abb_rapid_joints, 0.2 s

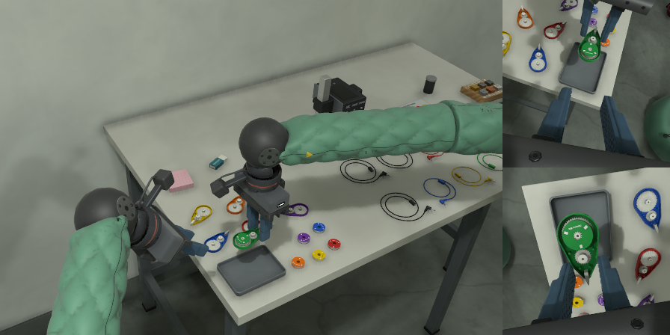R joints 90 15 -90 80 -91 90 154, 860 92 116, 0 -1 -100, 100 1 0, 26. L joints 70 51 -61 92 113 -73 127, 853 244 172, 3 -72 -69, -100 -5 1, 33. Torso joints 547. Camera 265 591 873, 62 -49 -62, -60 -80 4
T_ROB_R: MoveAbsJ [89.5,15.0,-89.6,79.9,-91.2,90.0,154.1], vmax, fine, tool0;
T_ROB_R: g_MoveTo 26.2;
T_ROB_L: MoveAbsJ [69.5,51.5,-61.2,91.6,113.3,-73.3,127.3], vmax, fine, tool0;
T_ROB_L: g_MoveTo 33.0;
Set_torso [546.9];

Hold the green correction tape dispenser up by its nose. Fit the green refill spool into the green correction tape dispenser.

T_ROB_R: g_MoveTo 14.9;
